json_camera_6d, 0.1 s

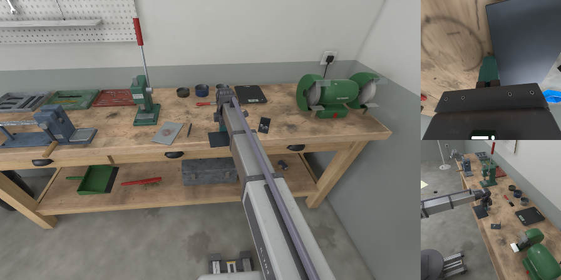R 64 -55 942, 0 73 68, 14 67 -73, 0. Base. Camera 614, 0 -73 -68
{"arm": {"position": [0.064, -0.055, 0.942], "rotation": [0.991, -0.094, 0.099, 0.137, 0.673, -0.727], "gripper": 0.000}, "base": [0.000, 0.000, 0.000]}

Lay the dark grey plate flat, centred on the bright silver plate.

{"arm": {"position": [0.063, -0.061, 0.946], "rotation": [0.991, -0.093, 0.101, 0.136, 0.750, -0.648], "gripper": 0.000}, "base": [0.000, 0.000, 0.000]}
